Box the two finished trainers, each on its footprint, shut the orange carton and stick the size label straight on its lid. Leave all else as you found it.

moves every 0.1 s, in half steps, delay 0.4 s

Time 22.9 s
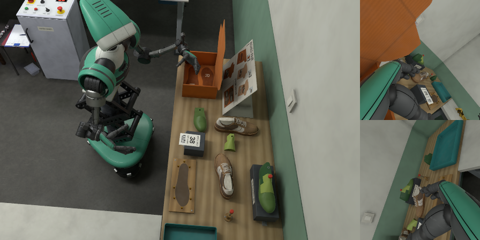C555 R453804433594496535534531411096t515488623i521606624m504606625r487607622l472604602e393869485 L524818564466503406406504534096t515512623i521394624m504394625r487393622l472396602e454870642

hold
E509500
E532500
E566501
E601501
E629502
E644502
E644502
E629502
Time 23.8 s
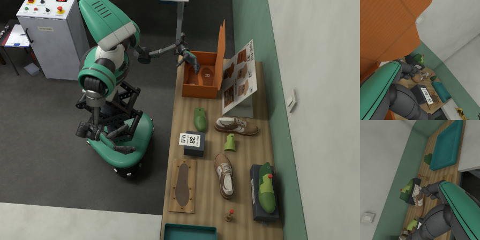C555 R453804433594496535534531411096t515488623i521606624m504606625r487607622l472604602e393869485 L524818564466503406406504534096t515512623i521394624m504394625r487393622l472396602e454870642

E600502
E562501
hold
hold
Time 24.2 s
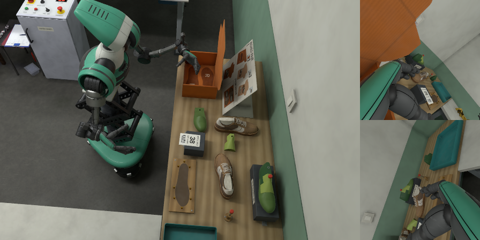C555 R453804433594496535534531411096t515488623i521606624m504606625r487607622l472604602e393869485 L524818564466503406406504534096t515512623i521394624m504394625r487393622l472396602e454870642

hold
hold
hold
hold
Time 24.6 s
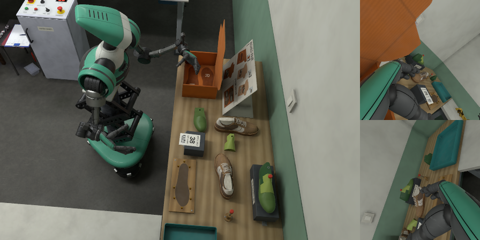C555 R453804433594496535534531411096t515488623i521606624m504606625r487607622l472604602e393869485 L524818564466503406406504534096t515512623i521394624m504394625r487393622l472396602e454870642

L501498498504498493500
L501494496508496486500
L502490494517494476500
L500486492526492468500
L499480487537488459500
L500478485546486455500
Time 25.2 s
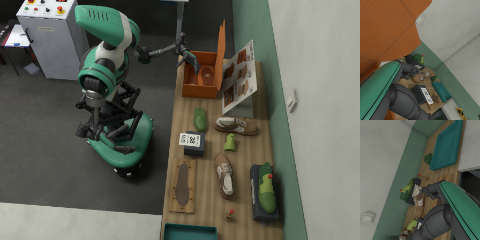C555 R453804433594496535534531411096t515488623i521606624m504606625r487607622l472604602e393869485 L524818563467505406406506533096t515512623i521394624m504394625r487393622l472396602e454870643

L499476483556484458500
L499476481562482466500
L502476480567478477500e596424507
L502478480568476486500e604412484
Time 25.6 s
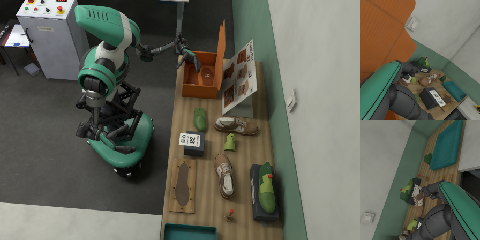C555 R453804433594496535534531411096t515488623i521606624m504606625r487607622l472604602e393869485 L524816561478530407407523530096t515512623i521394624m504394625r487393622l472396602e461865647

L502480480568472495500
L504482480568470501500
L504482478566468509500e595374431
L504482478563468514500e577360435
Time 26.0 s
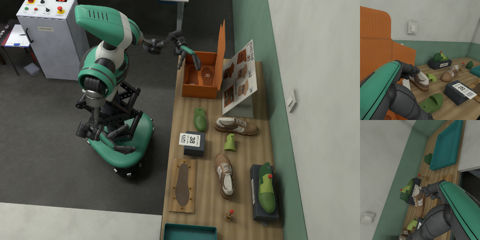C555 R453804433594496535534531411096t515488623i521606624m504606625r487607622l472604602e393869485 L525813558499569428410530530096t515512623i521394624m504394625r487393622l472396602e479850649

L505484483554470515500e553366445
L504486487546474515500e533370464
L501492490532480511500e518390480
L502494494521486508500e507416491
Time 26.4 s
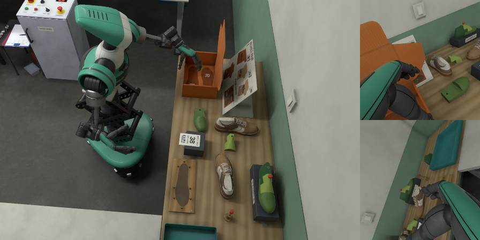C555 R453804433594496535534531411096t515488623i521606624m504606625r487607622l472604602e393870485 L526811556509594467404516522096t515512623i521394624m504394625r487393622l472396602e498826637

L501496498510494503500
hold
L500500500500500500500
hold
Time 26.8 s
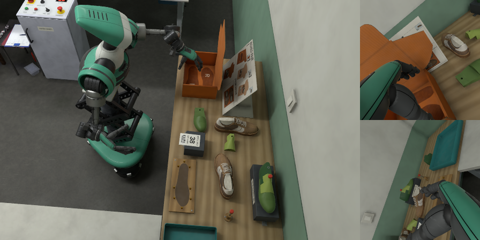C555 R453804433594496535534531411096t515488623i521606624m504606625r487607622l472604602e393870485 L527810554503600497400504508096t515512623i521394624m504394625r487393622l472396602e502805631

hold
B501497499
B502490496
B504479491
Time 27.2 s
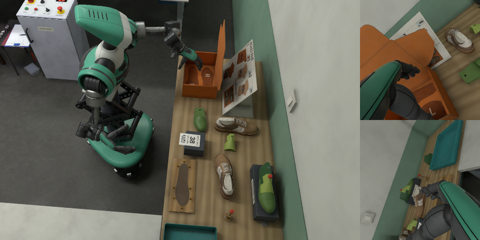C555 R453804433594496535534531411096t515488623i521606624m504606625r487607622l472604602e393869485 L527809554503600500400503506096t515512623i521394624m504394625r487393622l472396602e502803631

B507468485
B510457481
B511448477
B512440474
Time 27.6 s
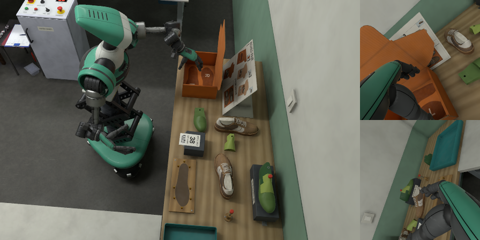C555 R452803431594496534534531411096t515488623i521606624m504606625r487607622l472604602e391869482 L527809552502600499400503507096t515512623i521394624m504394625r487393622l472396602e502803626

B513435471
B514432470
R498500498 L498500498 B513431469
B513432470
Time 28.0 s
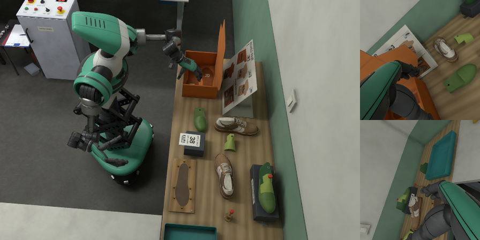C555 R443804410596496529529531409096t515488623i521606624m504606625r487607622l472604602e385869462 L524809526502600499401502512096t515512623i521394624m504394625r487393622l472396602e504803600

B513435471
B512441474
B511449477
B509458481
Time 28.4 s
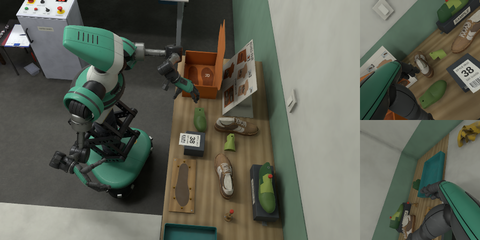C555 R427804379598496521521531407096t515488623i521606624m504606625r487607622l472604602e373869436 L518809488502600500402502521096t515512623i521394624m504394625r487393622l472396602e504803563

B507468486
B504480491
B502491496
hold
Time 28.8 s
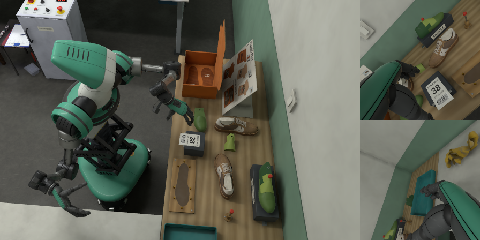C555 R411804354599496514515531406096t515488623i521606624m504606625r487607622l472604602e363869417 L509809457503600500404503527096t515512623i521394624m504394625r487393622l472396602e502803535

hold
hold
hold
hold
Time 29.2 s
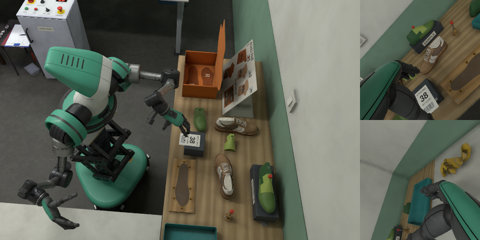C555 R406804347599496512513531406096t515488623i521606624m504606625r487607622l472604602e360869412 L506809447503600500405503530096t515512623i521394624m504394625r487393622l472396602e501803528

hold
hold
L510504498t500497501i500503501m500503500r500503500l500502501
L522510493t500496501i500505501m500505500r500505500l500503502e502492510
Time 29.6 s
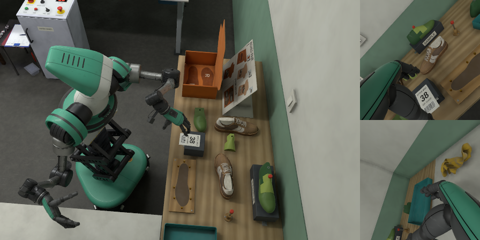C555 R406804347599496512512531406096t515488623i521606624m504606625r487607622l472604602e360869412 L506809448502600499405503530096t515512623i521394624m504394625r487393622l472396602e501803528

L543520488498498498500t500495501m500505500r500505500e501482518
L559526482496496498500t500496501i500506500m500505500r500505500e501476522
L579534477494496498500i500501500m500501500r500504500l500503502e500490510
L593540474494494498500t500487502i500506501m500503500l500503502e500508500
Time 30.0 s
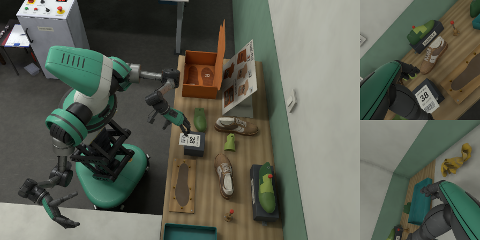C555 R406803348599496512513531406096t515488623i521606624m504606625r487607622l472604602e360869412 L508810447502600499405503530096t515511623i521396625m504395625r488395622l472397603e501803529

L601546472492492496500t500498500i500501500l500501501e500518490
L601548468490490494500t500492501i500505501m500503500r500501500l500501501e499522484
L601546466484484489500t500481501i500511501m500507500e499522478
L602542464481480485500t500498500i500501500m500502500e497522474
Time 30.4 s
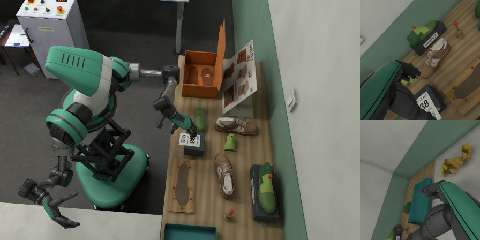C555 R406803348599496512513531406096t515488623i521606624m504606625r487607622l472604602e360869413 L520816443503600497404504527091t515506625i521401625m504400625r488401622l472400605e501800531

L601544466479474483500t500508498i500495499m500499500e495524468
L600542462477472481500e492522458
L596544462475470481500i500496499
L592542462475472481500
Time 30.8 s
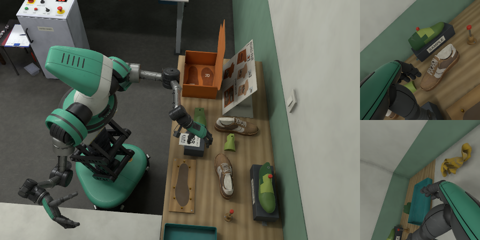C555 R406804347599496512512531406096t515488623i521606624m504606625r487607622l472604602e360869412 L541825436508599490402510518069t515491627i521410627m504405625r488402622l472403606e500804526

L581538465479476483500
L567532471483480485500
L547524476486486489500
L529516483492490492500
